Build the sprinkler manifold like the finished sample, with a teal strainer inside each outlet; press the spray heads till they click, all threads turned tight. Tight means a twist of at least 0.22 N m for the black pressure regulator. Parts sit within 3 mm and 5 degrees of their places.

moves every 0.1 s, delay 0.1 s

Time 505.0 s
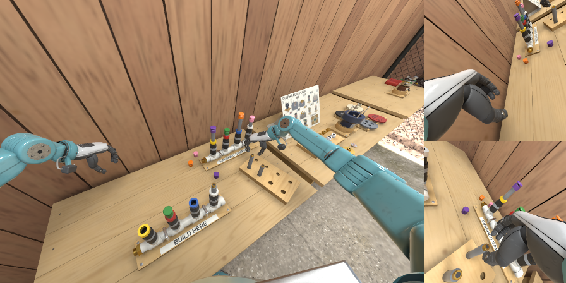C544 R554636372500600500414500551039t515520624i522573625m504574625e592578294 L399613334499600501468500405036t515479625i521428626m504427626e370563242

R501524500i500495500m500495500
R500522501t500503500i500495500m500495500
R500518500t500503500i500495500m500495500
R499512500t500503500i500495500m500495500
R500506500t500503500i500495500m500495500
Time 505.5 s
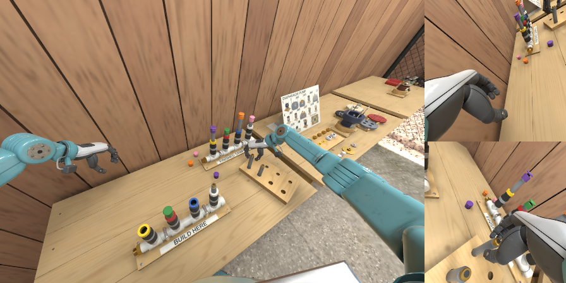C544 R554647372500600500414500551027t515524624i522566625m504566625e587582295 L399613334499600501468500405036t515479625i521428626m504427626e370563242

Rt500504500i500495500m500495500
Rt500504500i500495500m500495500
Rt500504500i500494500m500495500
Rt500499500i500494500m500497500
Rt500503499i499498499m500499499
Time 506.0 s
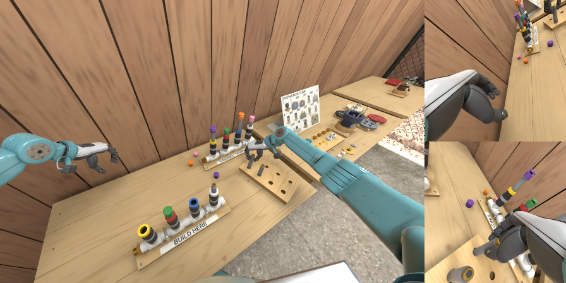C544 R554649372500600500414500551016t515528624i522558626m504559626e586582295 L399613334499600501468500405036t515479625i521428626m504427626e370563242

Rt500508498i499497498m500499499
Rt501510498
Rt501508498m500498499
Ri500495499m501497499
R500499500t500507499
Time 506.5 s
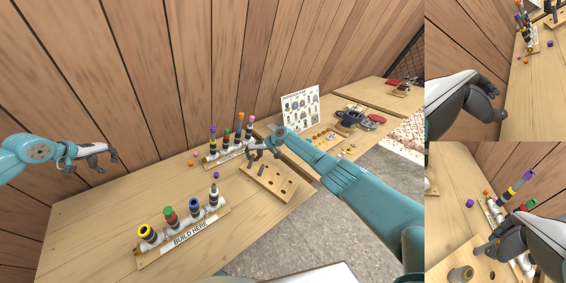C544 R554649372500600500414500551014t516530624i521558625m504559625e586582295 L399613334499600501468500405036t515479625i521428626m504427626e370563242

R500494500
R500489500
R500483500
R499479499e512491500
R490475496e513491499
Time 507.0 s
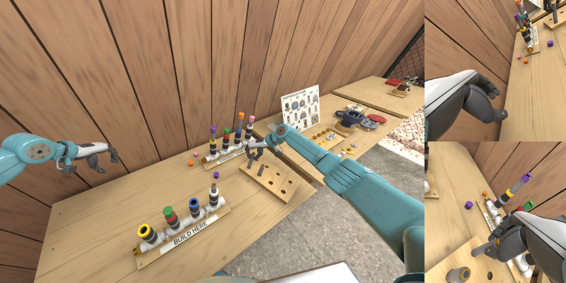C544 R554645372500600500414500551014t515529624i522558626m504559626e588581294 L399613334499600501468500405036t515479625i521428626m504427626e370563242

R478474492e512493498
R466476487
R457478484 L500500500
R453480481t500509497i499494497m500496498
R453481479499499501500t501510497
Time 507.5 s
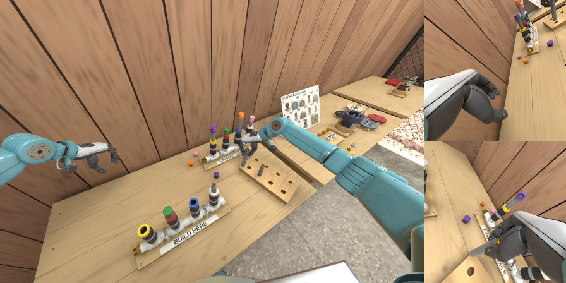C544 R540632367501600500414500551014t515529625i522557626m504559626e593578293 L399613334499600501468500405036t515479625i521428626m504427626e370563242

R454481477i499493497m500495498
R455480475
R457480472
R459480470
R462480467
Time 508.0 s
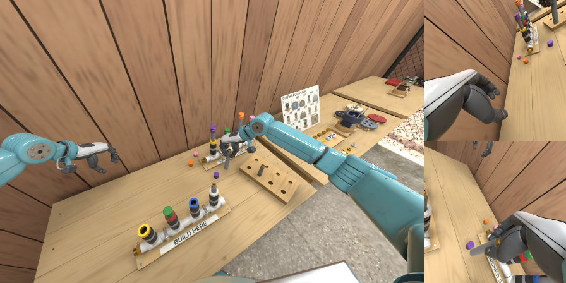C544 R516621355500600500414500551013t516530624i521557625m504559625e590578295 L399613334499600501468500405036t515479625i521428626m504427626e370563242

R465480464
R467480461
R470481459
R472481457
R474481456e485499506
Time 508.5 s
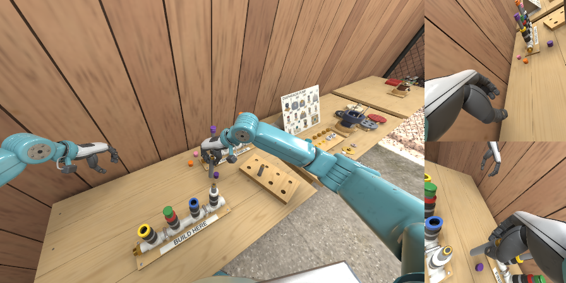C544 R497611335500600500414500551013t516530624i521557625m504559625e583579298 L399613334499600501468500405036t515479625i521428626m504427626e370563242

R477481455
R479482454
R481487458
R484493465
R490501478
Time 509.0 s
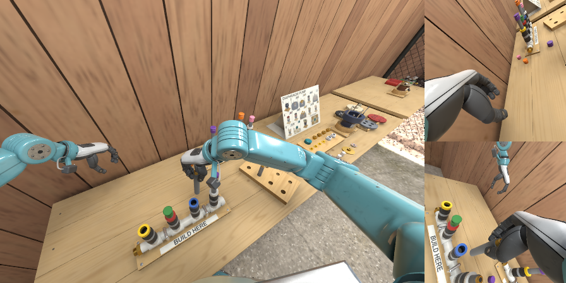C544 R484602312500600500414500551013t516530624i521557625m504559625e574580301 L399613334499600501468500405036t515479625i521428626m504427626e370563242

R496508490
R499507497t500509498i500495499m500497499
Rt499507498i500496499
hold
hold
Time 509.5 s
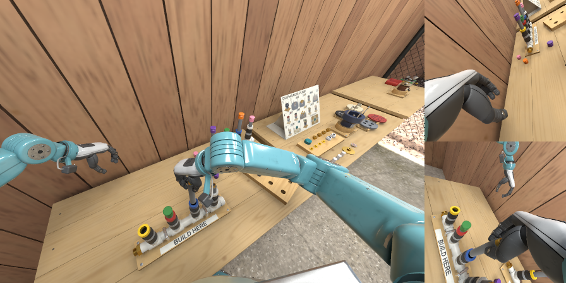C544 R481603305500600500414500551014t516530624i522558626m504559626e570582300 L399613334499600501468500405036t515479625i521428626m504427626e370563242

hold
hold
hold
R499503500501500499500
R499505501502500498500
R498507501503500498500
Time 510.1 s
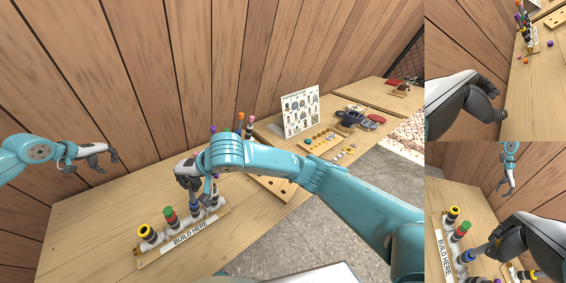C544 R481604306500600500414500551014t515529624i522557625m504559626e570582300 L399613334499600501468500405036t515479625i521428626m504427626e370563242

R498507500
R499506500501500499500
R500504500
R500503500
R500504500
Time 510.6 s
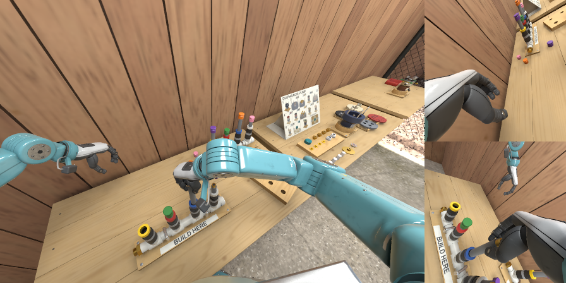C544 R481607306503600503414501551014t515529624i522557625m504559626e569583300 L399613334499600501468500405036t515479625i521428626m504427626e370563242

R500504500
R500503500
Rt501507499
hold
hold
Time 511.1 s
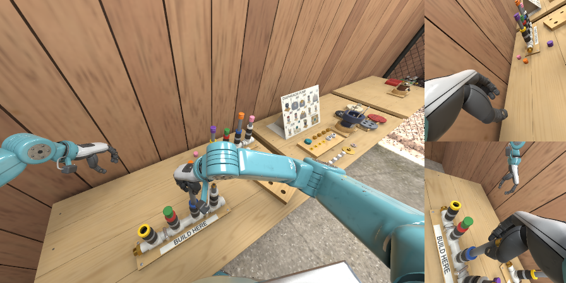C544 R481609306503600503414501551014t515529624i522557625m504559626e570584299 L399613334499600501468500405036t515479625i521428626m504427626e370563242

hold
hold
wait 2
R499503500
R499505500
R499506500
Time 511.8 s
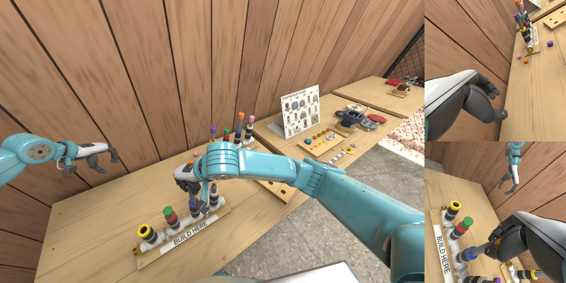C544 R481609306503600503414501551014t516529625i522557625m504559626e570584299 L399613334499600501468500405036t515479625i521428626m504427626e370563242

R500507500
R500509500
R500510500
R500510500
R500509500
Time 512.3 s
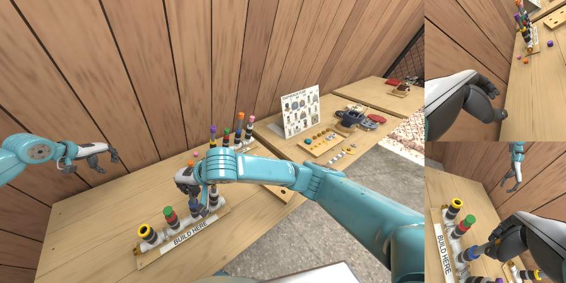C544 R481613306503600503414501551014t516529625i522557625m504559626e570586297 L399613334499600501468500405036t515479625i521428626m504427626e370563242

R500507500
R500504500
hold
hold
R500501500500501500500t500504499i500498499m500498499
R500501500500502500500t500499500i500499500m500499500
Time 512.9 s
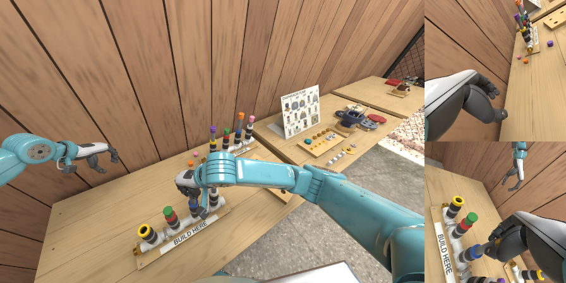C544 R481616306503600503414501551014t516529625i522557625m504559626e571587296 L399613334499600501468500405036t515479625i521428626m504427626e370563242

R500501500500502500500i500501500m500501500
R500499500500502500500t500499500i500502500m500502500
R500494500t500498500i500503500m500503500
R500487500t500497500i500503500m500503500
R500476500t500492500i500511500m500510500
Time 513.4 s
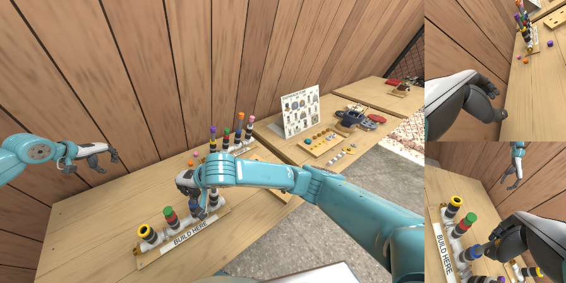C544 R481616306503600503416501554018t515527625i522560625m504561626e570587296 L399613334499600501468500405036t515479625i521428626m504427626e370563242

R501469501t500488500i500515500m500514500
R508474505t500491500i500514500m500513500
R518485512t500496500
R530499520500499500500i499503500
R539509525499497500500
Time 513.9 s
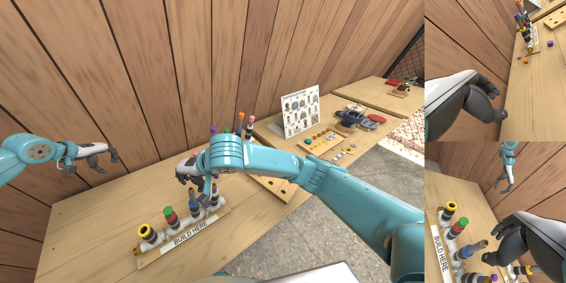C544 R484604308503600503416501554045t515516625i522576626m504577626e572582300 L399613334499600501468500405036t515479625i521428626m504427626e370563242

R543513528499497500500e550492486
R544514529500497501500e547490484
R544515528500497501500e543490482
R544515528500497500500
R544515529499497500500
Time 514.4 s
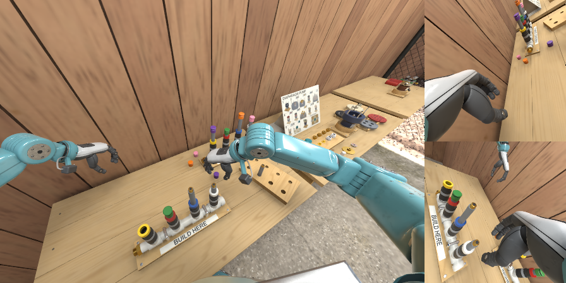C544 R507610322502600502413500549046t515516625i521577626m504577626e596578292 L399613334499600501468500405036t515479625i521428626m504427626e370563242

R543515529499497500500
R543515529500497500500
R543515528500496500500
R544515528500496500500
R544515528500497500500
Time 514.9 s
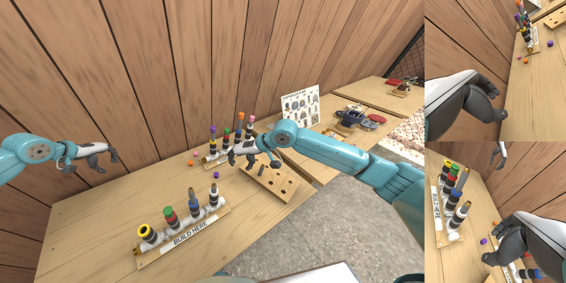C544 R530618337501600501410500543046t515516625i521577626m504577626e609572284 L399613334499600501468500405036t515479625i521428626m504427626e370563242

R544515529500497500500
R543516529500497500500
R542517528500497500500
R541520526500497500500
R535525523500497499500
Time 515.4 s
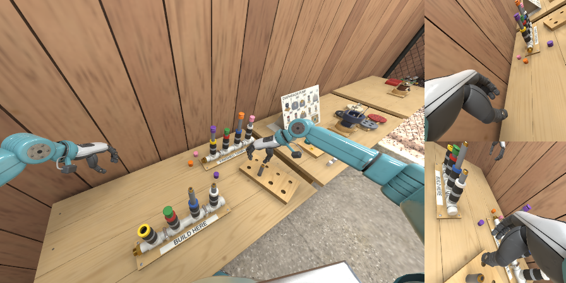C544 R554626352500600501408500538046t515516625i521577626m504577626e610572283 L399613334499600501468500405036t515479625i521428626m504427626e370563242

R527529518500498499500
R515526510
R506518504
R501509501
hold
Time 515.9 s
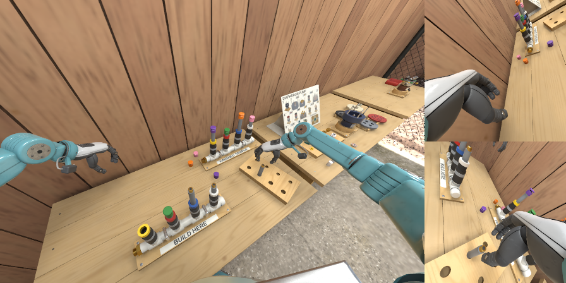C544 R566639360500600500406500535046t515516625i521577626m504577626e603576286 L399613334499600501468500405036t515479625i521428626m504427626e370563242

hold
hold
hold
R500506499t500507500i500495500m500494500
R500512499
R500518499i500494500m500494500
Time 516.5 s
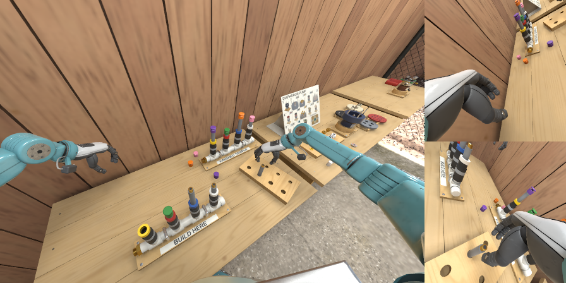C544 R566640360501600500406500535043t515517625i521576626m504576626e603577286 L399613334499600501468500405036t515479625i521428626m504427626e370563242

R500523499t500505500i500494500m500494500
R500525499t500505500i500494500m500494500
R500523499t500505500i500494500m500494500
R500518500t500505500i500494500m500494500
R500512500t500505500i500494500m500494500
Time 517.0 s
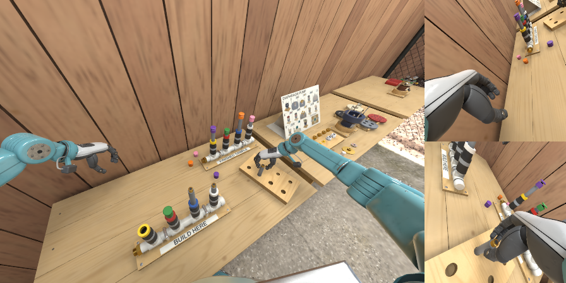C544 R566652359500600500406500535025t515526625i521566626m504566626e598582287 L399613334499600501468500405036t515479625i521428626m504427626e370563242

Rt500505500i500494500m500494500
Rt500506500i500494500m500494500
Rt500503499i500498499m500498499
R500501500t500507497i500496498m500498498
Rt501512496i500494497m501497497
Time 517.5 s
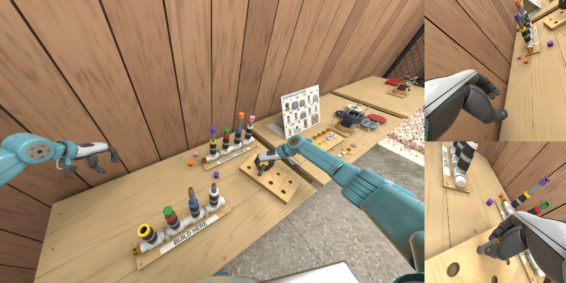C544 R566655359500600500406500535015t515530625i521560626m504560627e597583287 L399613334499600501468500405036t515479625i521428626m504427626e370563242

hold
Rt500508498i500496499m500497499
Rm500497499
hold
hold
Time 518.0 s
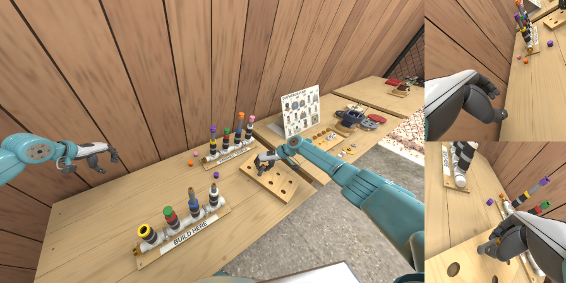C544 R566655359500600500406500535014t515531624i521560625m504560625e596583287 L399613334499600501468500405036t515479625i521428626m504427626e370563242

R501495500
R501489500e507493500
R500483500e510490500
R500477500
R500468500
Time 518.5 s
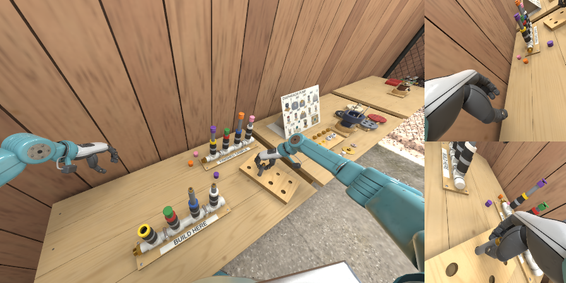C544 R566651359501600500406500535014t515531624i521560625m504560625e599581287 L399613334499600501468500405036t515479625i521428626m504427626e370563242

R500459501
R500453500
R500450500499499501500
R500449500t501509498i499495498
R500449500t501510498i499494498m500496499
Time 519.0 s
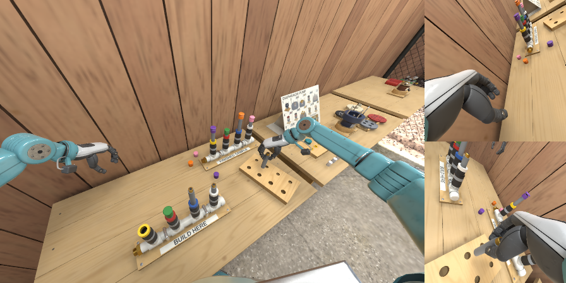C544 R566629359500600500406500535014t515531624i521560625m504560625e607572286 L399613334499600501468500405036t515479625i521428626m504427626e370563242

R500449500t501511497i499493498
R500449500e506479504
R500449500m500495498e505479504
R501450501e502481505
R500454501
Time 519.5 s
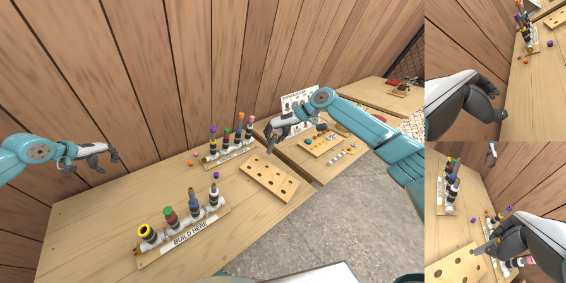C544 R566601359500600500406500535013t516532624i521560626m504560626e611562287 L399613334499600501468500405036t515479625i521428626m504427626e370563242

R500459500
R500470500
R500481500
R500492500t501507498i500495498m501497498
hold
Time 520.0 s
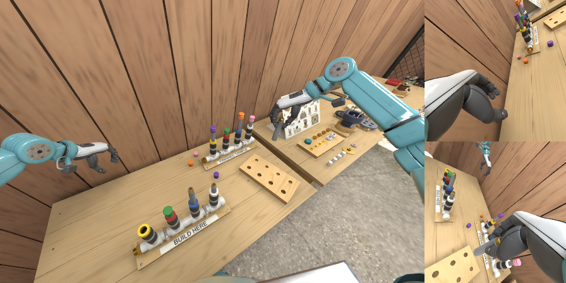C544 R566583359500600500406500535013t515532624i521560626m503560626e610555290 L399613334499600501468500405036t515479625i521428626m504427626e370563242

Rm501497499
Ri500496499
B500500501
B500497505
B499493513
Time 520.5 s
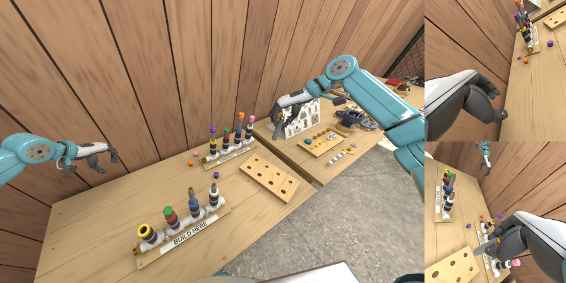C544 R566582359500600500406500535014t516531624i521560625m504560626e610555290 L399613334499600501468500405036t515479625i521428626m504427626e370563242

B498488524
B498483534
B498478542
B498474550
B497470557
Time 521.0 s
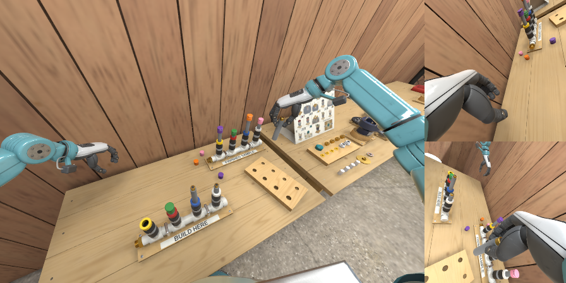C544 R566582359500600500406500535014t516531624i521560625m504561626e610555290 L399613334499600501468500405036t515479625i521428626m504427626e370563242

B497467564
B497464569
B498462573
B498461576
B498460578
